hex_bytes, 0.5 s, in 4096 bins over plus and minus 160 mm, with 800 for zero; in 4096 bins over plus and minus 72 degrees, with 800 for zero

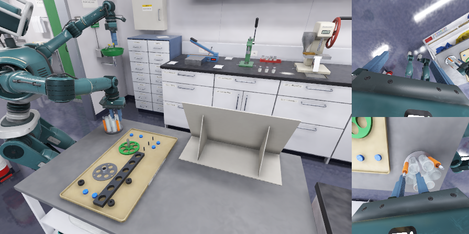R -331 519 917, 0 100 0, -100 0 6, 28. L -415 188 1381, 0 100 0, 38 0 -92, 110. Base. Camera 592, -1 49 87, 100 2 0

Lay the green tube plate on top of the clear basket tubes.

8137FA729800801806B79800800800800800800000800800800
